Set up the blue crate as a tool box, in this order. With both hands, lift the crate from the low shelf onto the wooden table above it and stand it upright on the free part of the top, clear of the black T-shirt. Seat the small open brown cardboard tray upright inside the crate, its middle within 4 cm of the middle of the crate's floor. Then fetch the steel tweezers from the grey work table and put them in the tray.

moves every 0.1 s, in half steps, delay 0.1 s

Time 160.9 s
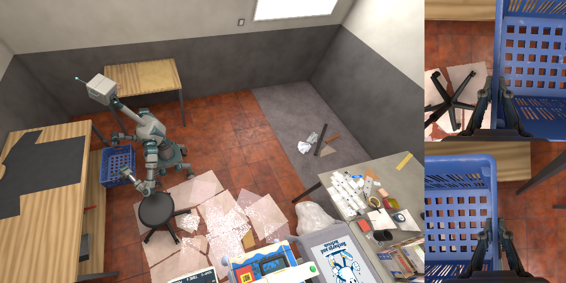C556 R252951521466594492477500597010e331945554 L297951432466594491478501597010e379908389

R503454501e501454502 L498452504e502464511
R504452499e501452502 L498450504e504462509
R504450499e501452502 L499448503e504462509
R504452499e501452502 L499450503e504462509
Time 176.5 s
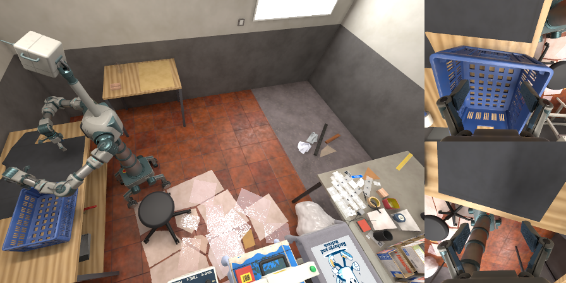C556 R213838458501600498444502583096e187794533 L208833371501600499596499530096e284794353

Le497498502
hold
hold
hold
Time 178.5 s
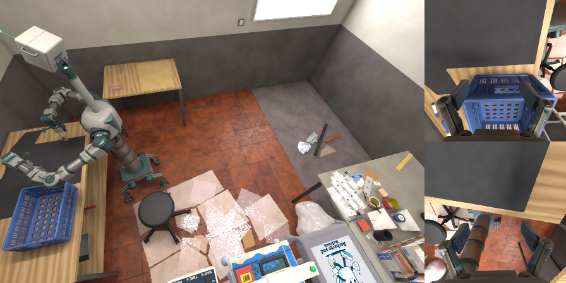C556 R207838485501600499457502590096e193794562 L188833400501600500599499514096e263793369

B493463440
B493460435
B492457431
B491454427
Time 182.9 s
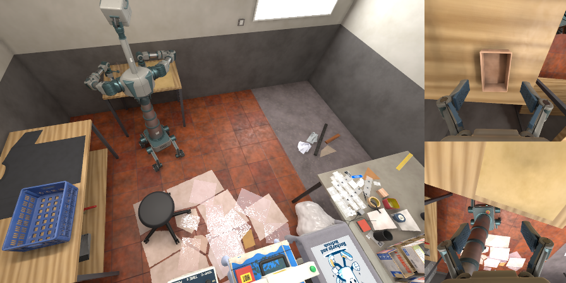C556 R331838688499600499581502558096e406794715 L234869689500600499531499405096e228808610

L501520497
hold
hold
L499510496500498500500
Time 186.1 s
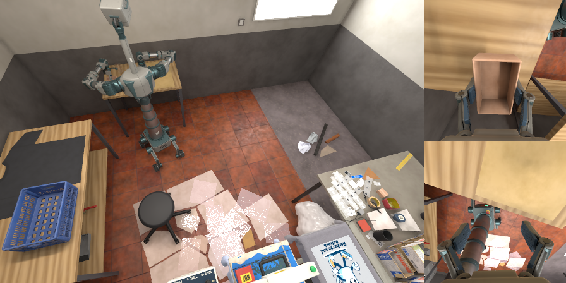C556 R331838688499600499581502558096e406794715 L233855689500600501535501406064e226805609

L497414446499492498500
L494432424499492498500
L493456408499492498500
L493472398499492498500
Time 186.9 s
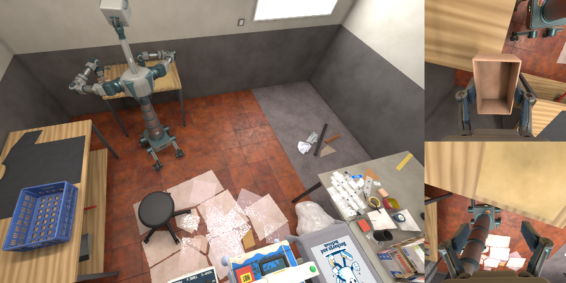C556 R331838688499600499581502558096e406794715 L231835654499600501545501411064e213797581

L495488400499492498500
L495488407497494499500
L496490427497496499500
L499492452
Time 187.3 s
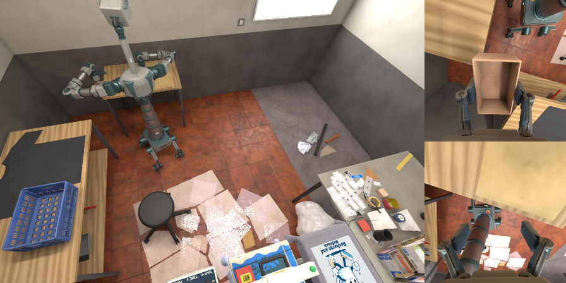C556 R331838688499600499581502558096e406794715 L230833634499600500549501413064e211793560

L500496476499498498500
hold
hold
hold
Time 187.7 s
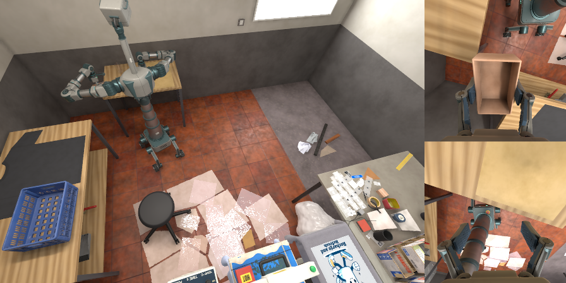C556 R330838688499600499581502558096e406794715 L229833629500600500550500414064e211792553

hold
hold
L504496499
L506496501
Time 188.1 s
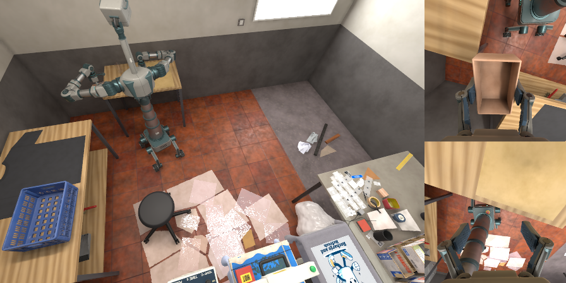C556 R330838688499600499581502558096e406794715 L229833629500600500550500414064e211792553

hold
hold
hold
B500501503
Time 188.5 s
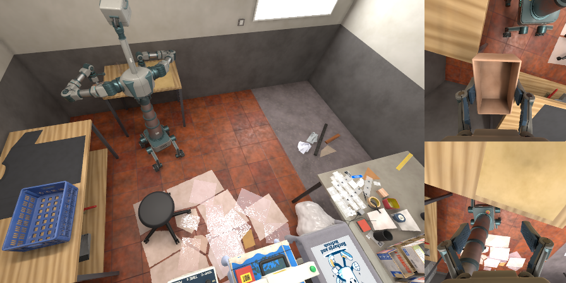C556 R330838688499600499581502558096e406794715 L230833630500600500550500414064e211792554

B499505511
B498510523
B498514535
B497519547
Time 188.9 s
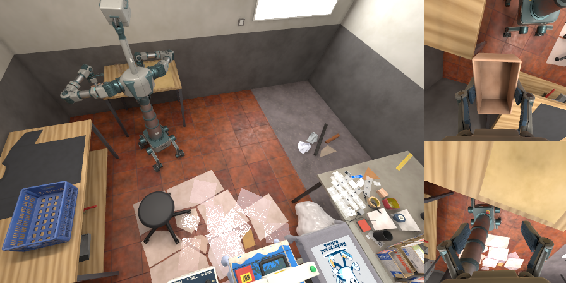C556 R325838686499600498578502562096e400794716 L227833623500600499554500416064e211792548

B496523557
B495526565
B494527571
B493529576
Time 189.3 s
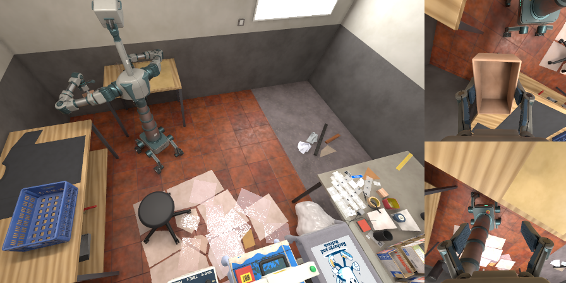C556 R301838672499600498566502575096e372794716 L216833593500600500569500427064e214792518

B493530578
B493530577
B494529575
B494527571
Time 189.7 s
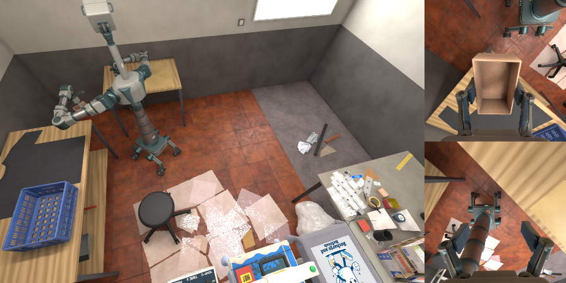C556 R276838649500600498547502588096e336794708 L211833552500600500583500445064e226792481

B495525564
B496522556
B496518546
B497513534
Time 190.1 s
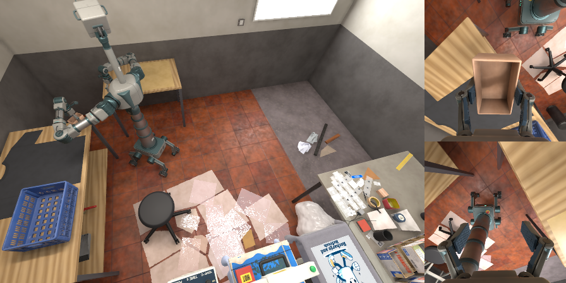C556 R260838627500600499530501595096e306794696 L214833520500600500592500461064e243792451

B499508522
B500504511
B502506509
B507514517
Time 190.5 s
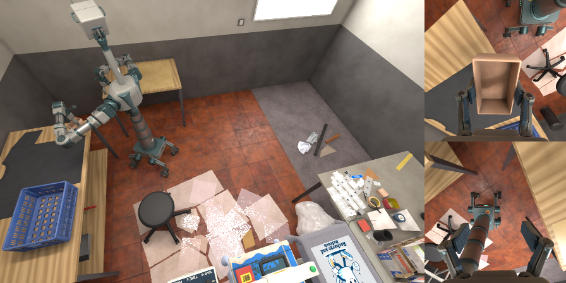C556 R256838620500600498524501597096e297794690 L216833510500600500594500467064e250792441

B512526531
B517537545
B520547556
B523553564
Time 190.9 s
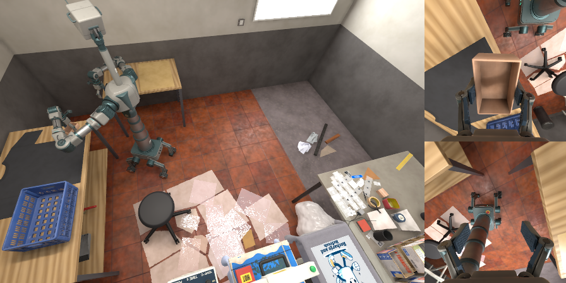C556 R241838604500600497514503599096e277794677 L214832490500600499597500477064e255792426

B525557570
B526559574
B525558574
B524555571
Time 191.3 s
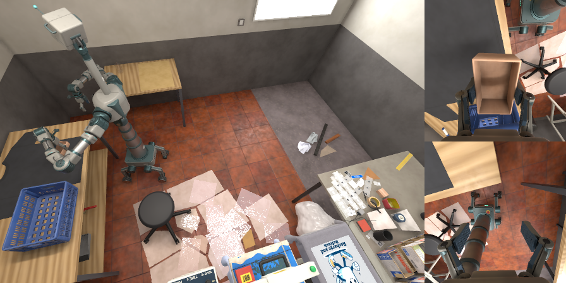C556 R218838558501600499492501600096e237794641 L215833442500600500600500498064e270791391

B521550564
B519543555
B516535544
B511525532
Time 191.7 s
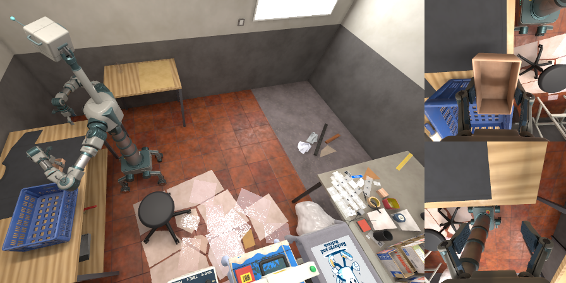C556 R206837520501600499475501597096e210794605 L225833405500600501599500516064e287792364

B506513517
hold
hold
hold
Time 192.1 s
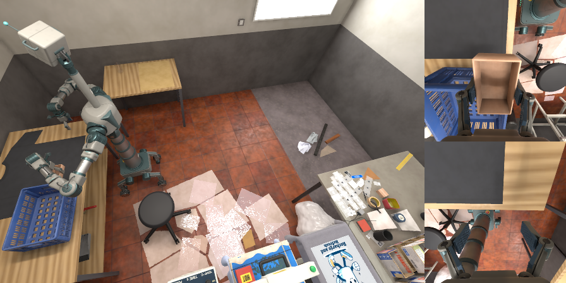C556 R205837511501600499470501595096e203794593 L228833397500600501598500520064e293792356

hold
hold
hold
hold
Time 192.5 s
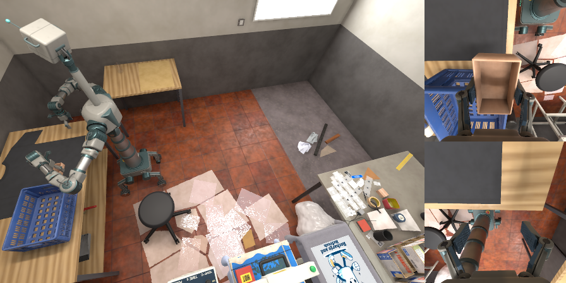C556 R204838513501600498470502596096e203794593 L228833398500600500598500520064e293792357

hold
hold
hold
L498496479 B500500500
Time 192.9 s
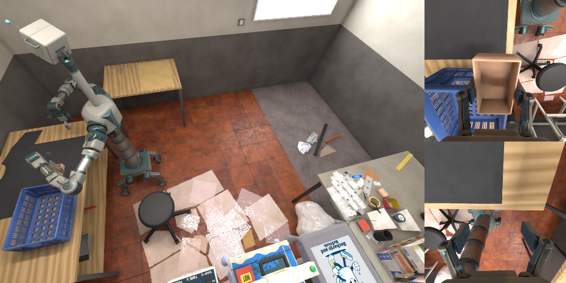C556 R205838511501600499470501595096e202794591 L228833397500600500598500520064e294792356

L495496453
L491498426
L489498406
L487498395
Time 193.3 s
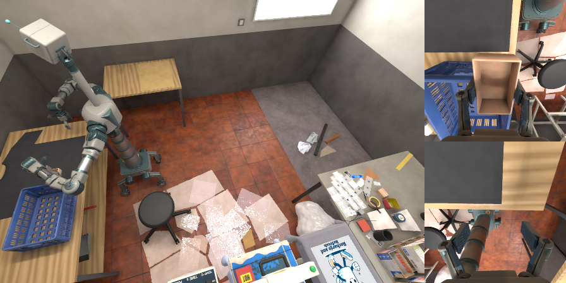C556 R205838512501600499470502595096e202794592 L226833385500600501598499520064e298791355

L486498394
L484498395
L485496396
L487496395
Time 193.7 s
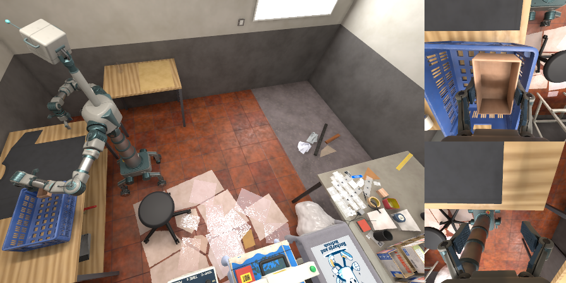C556 R205838511501600499470502596096e202794592 L222833362500600501598499520064e301790355

L486498394
L485502396497500499500
L484512402
L488542421e464508508
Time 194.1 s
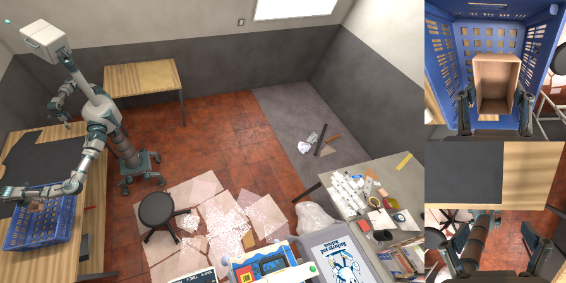C556 R205838511501600499470502595096e202794592 L219834339501600501598499520064e297790355

L493572447e473514506
L498592472e486526507
L501602494
L502606503
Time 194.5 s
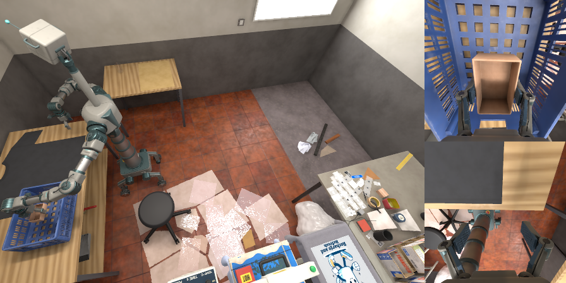C556 R205838511501600499470502595096e203794592 L217851328501600501598499521064e291793357

L502604506
L502590506
L501572504
L501548504
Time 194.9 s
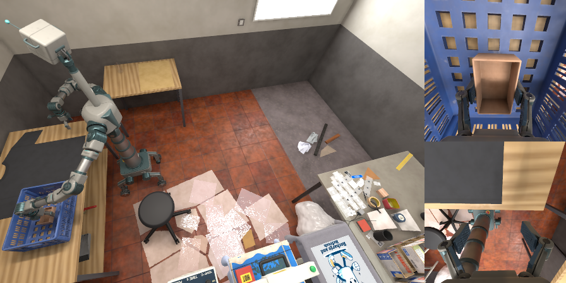C556 R205838511501600499470502595096e203794592 L217872328501600500598499521064e289801359

L502526503
L503516505
L502512503
L501506502
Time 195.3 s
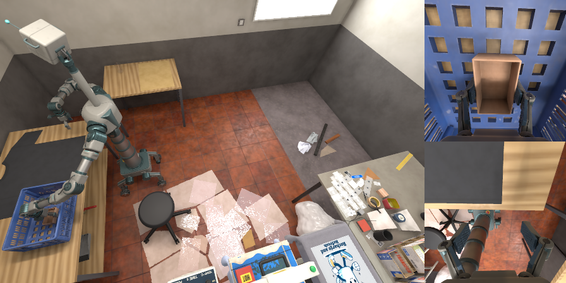C556 R205838511501600499470502595096e203794592 L217879328500600500598500520064e288805360

hold
L502498503
hold
L502498503500500500524
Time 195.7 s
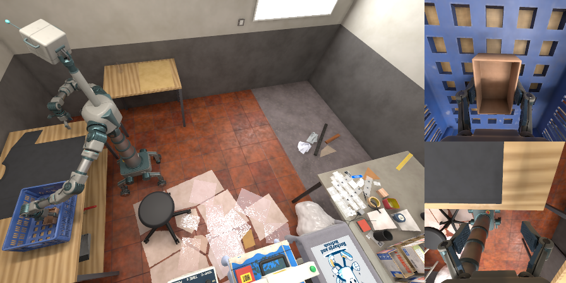C556 R205838511501600499470502595096e203794592 L217879328500600500598500521064e288805361

hold
hold
hold
L502490503
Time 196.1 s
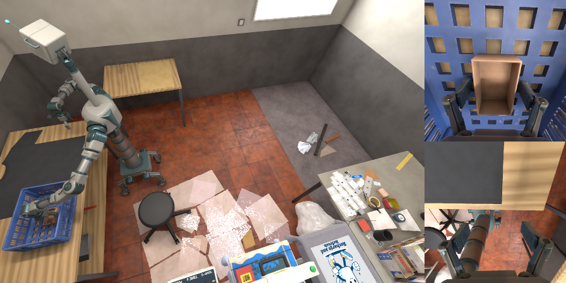C556 R205838511501600499470502596096e203794592 L217880328500600500598500521088e288805361

L501472502
L501448502
L499422503
L499402503
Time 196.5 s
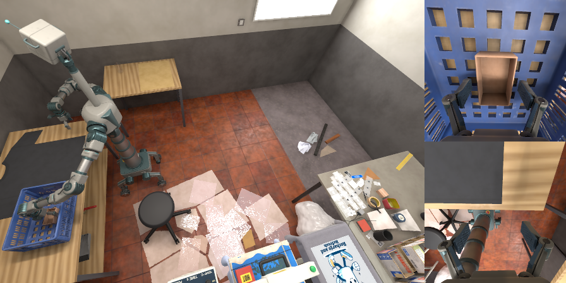C556 R205838511501600499470502595096e203794592 L217873328500600500598500521088e289803360

L501390502
L503388501502500499460
L511392498502492499460e504458492
L521400495502482499460
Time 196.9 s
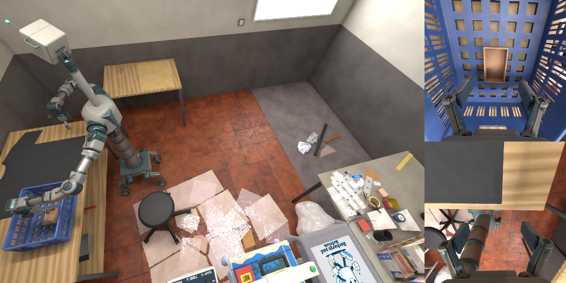C556 R205838511501600499470502595096e203794592 L218850328500600500598500521086e292796357

L530422491500472500460
L538450489500466500469
L540470487502464499500
L539480486502464499500
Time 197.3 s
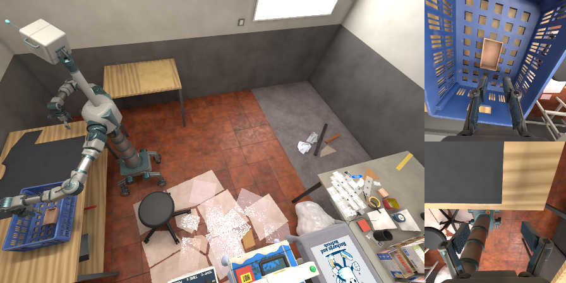C556 R205838511501600499470502595096e203794592 L224836325500600500591501542032e298789355

L539486486499464498500
L540490487499464498500
L538492489500464500500
L538494489500462500500
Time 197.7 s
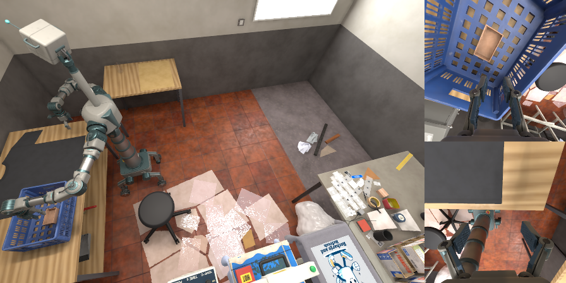C556 R205838511501600499470502595096e203794592 L233834322500600500576500565032e304788354

L538494489500464500500
L538494489500464500500
L538494489500464500500
L538494489500464500500
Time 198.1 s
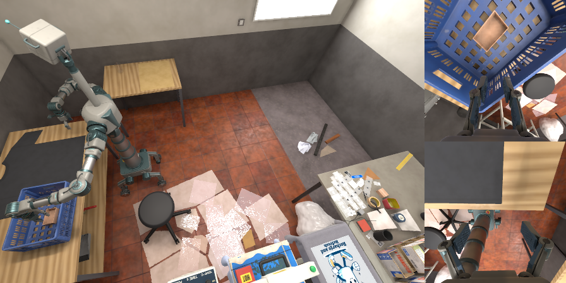C556 R205838511501600499470502595096e203794592 L240834319500600500556500583032e311786354

L539492486500464500500
L539494486499464498500
L540494487499462498500
L540494487500462500500
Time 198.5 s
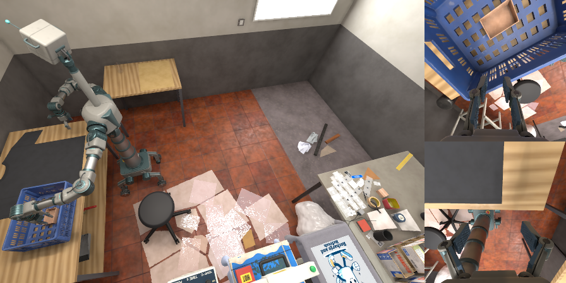C556 R205838511501600499470502595096e203794592 L248834315500600500531500595032e317784354

L538492489500466500500
L537494490500468500500
L529494492500476500500
L520494494500484500500
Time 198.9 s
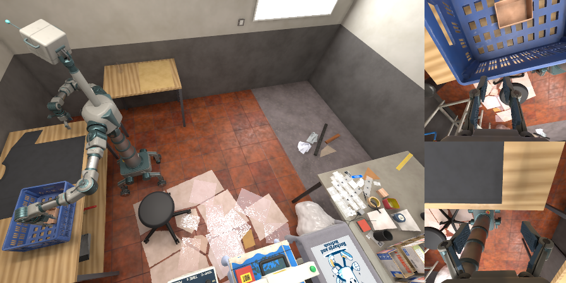C556 R205838511501600499470502595096e203794592 L256833312500600500506500600032e323782355

L511496498500492500500
L504496502
hold
hold
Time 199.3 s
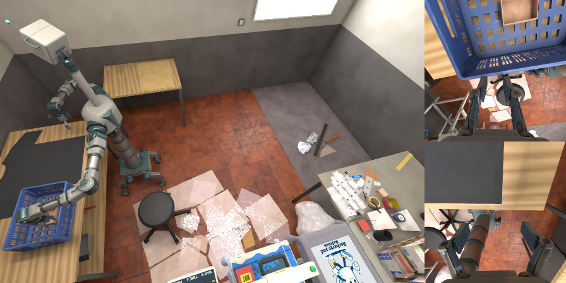C556 R205838511501600499470502595096e203794592 L258833312500600501501499600032e325781355

hold
B496500501
B490500502
B482500504
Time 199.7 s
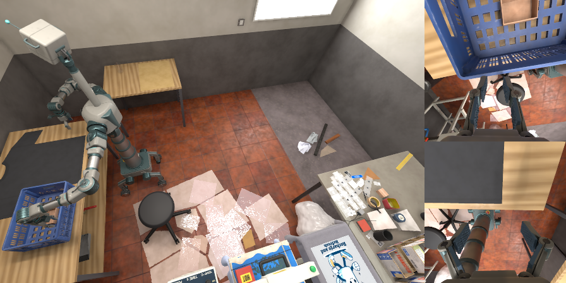C556 R205838511501600499470502595096e203794592 L259833312500600501500499600032e325781355

B475499505
B468499507
B461499508
B454499510
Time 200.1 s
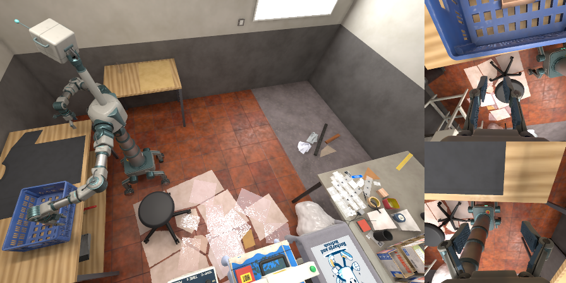C556 R216838513501600499468502595096e211794594 L274833315500600501499499600032e337781359

B449499511
B444498512
B439498513
B435498514
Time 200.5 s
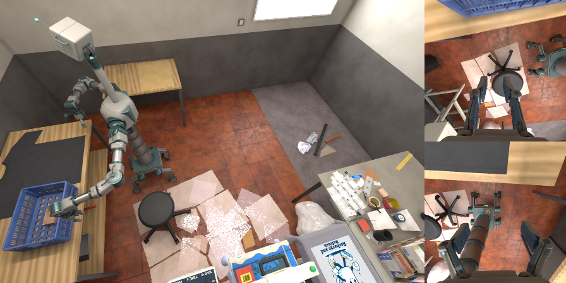C556 R238838518501600499465501594096e229794598 L301833321500600501495499600032e362781367

B433498514
B430498515
B429498515
B427498515
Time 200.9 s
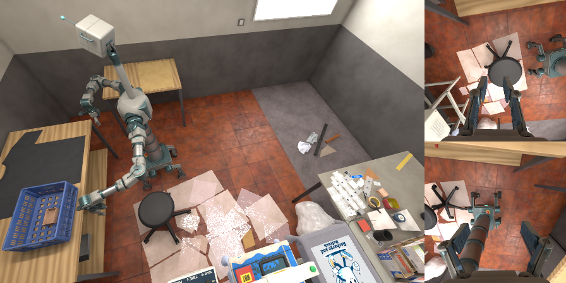C556 R265838525501600499461502592096e252794604 L337833331500600501491499600032e395781379

B427498516
B428498516
B430497515
B432498514
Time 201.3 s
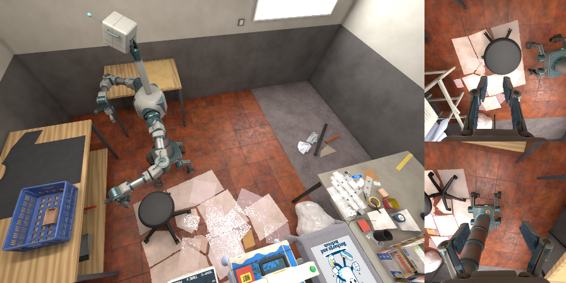C556 R293838533501600499457502590096e277794612 L375833343500600501486499599032e430781393

B435498514
B439498513
B443498512
B448499511
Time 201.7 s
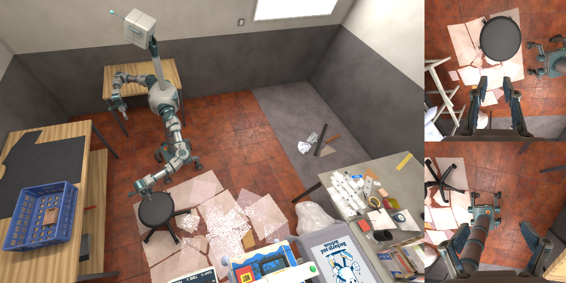C556 R318838542501600499453502588096e299794620 L407833355500600501482499598032e461781408

B455499510
B461499509
B467499507
B473499506
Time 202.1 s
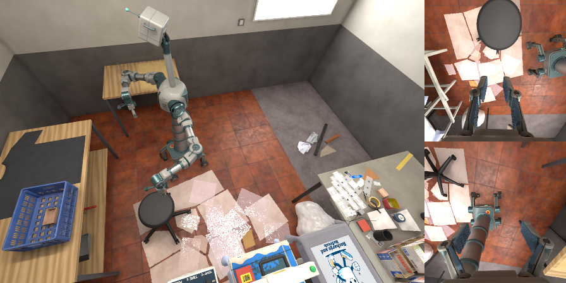C556 R335838548501600499451502587096e314794626 L429833364500600501480499598032e483781419

B481499504
B489500502
hold
B499503502
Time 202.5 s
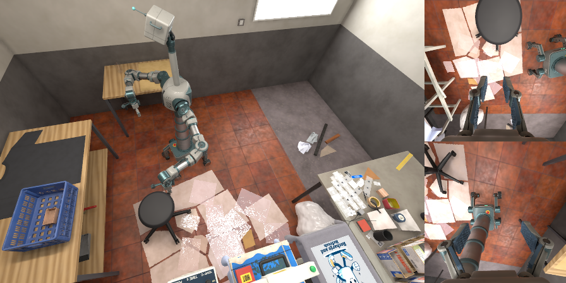C556 R341838551501600499450502587096e321794629 L437833368500600500479499598032e492781425

B500506504
B500511506
B499515509
B498520511
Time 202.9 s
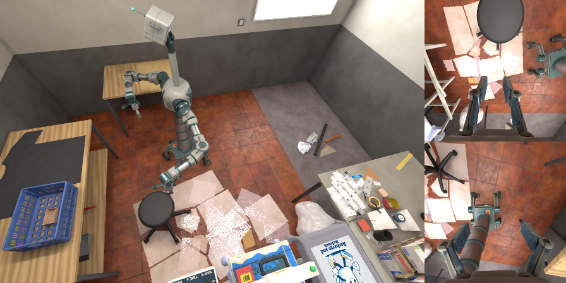C556 R342838547501600499449502586096e321794625 L441832366500600500477500597032e495781423

B498524514
B498528516
B498531519
B497535521
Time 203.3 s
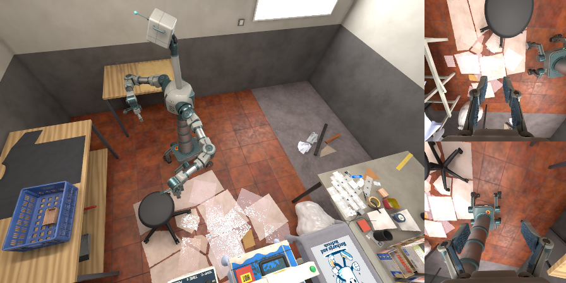C556 R349838534501600499445502583096e324794612 L456832357500600500473500596032e506781417

B496539523
B496543525
B496547527
B496550530
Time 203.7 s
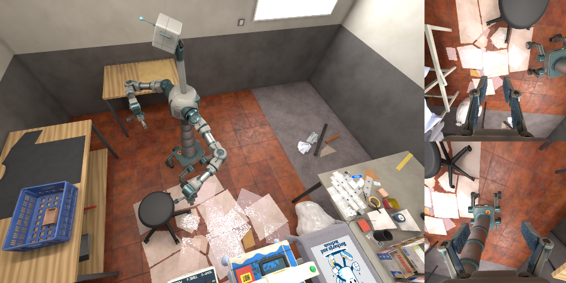C556 R361838514502600499439502579096e331794591 L480832345500600500466500594032e525781409

B495553532
B495556533
B494559534
B494562536
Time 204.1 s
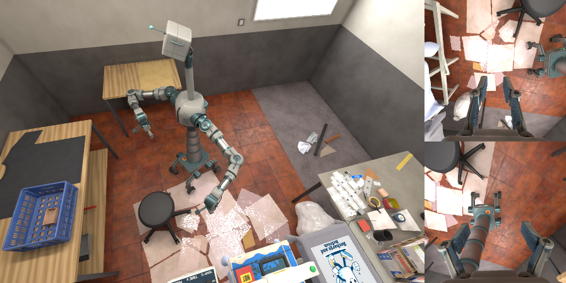C556 R379838487502600499432502573096e341794562 L514833331500600500457500590032e552781399

B493564538
B493566539
B493568540
B493570541
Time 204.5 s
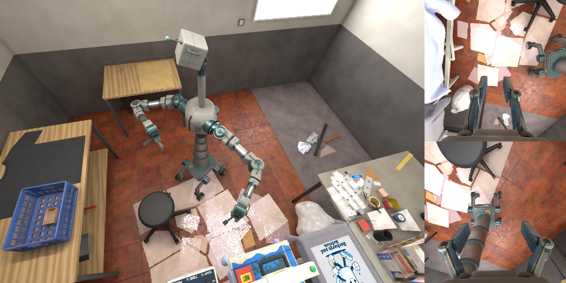C556 R405838459502600499424502565096e358794529 L557833318500600500447500585032e586781391

B493572543
B492573544
B492574544
B492575544
